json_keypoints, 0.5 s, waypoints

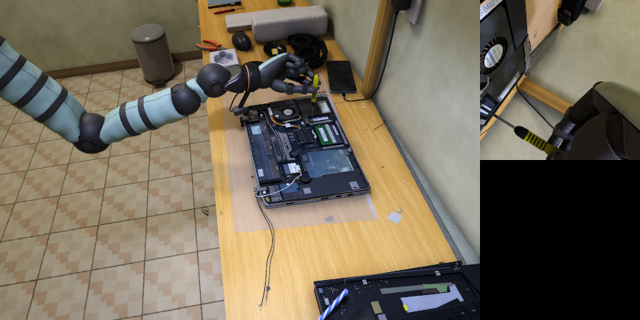R 711 -3 122, 85 -50 -18, 51 86 -1, 4, tips 15 36 124, 21 55 125, 5 55 125, -12 43 56, -28 40 51. Base. Camera 495 -667 610, 2 69 -73, 99 -12 -8
{"arm": {"points": [609.0, 56.6, 143.1, 704.8, -13.7, 122.1, 716.9, 7.0, 121.8], "thumb": [14.6, 36.3, 123.6], "index": [21.2, 55.4, 125.3], "middle": [5.0, 55.0, 125.4], "ring": [-11.8, 43.0, 56.1], "little": [-27.7, 40.1, 50.6]}, "base": [0.0, 0.0, 0.000]}

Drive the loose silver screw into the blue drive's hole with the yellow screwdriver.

{"arm": {"points": [639.6, 93.7, 140.1, 703.0, -6.2, 117.9, 718.9, 6.0, 117.6], "thumb": [20.0, 68.5, 107.6], "index": [19.2, 35.6, 115.5], "middle": [5.0, 38.6, 115.3], "ring": [-11.7, 42.8, 56.9], "little": [-27.7, 40.2, 50.5]}, "base": [0.0, -0.1, 0.000]}
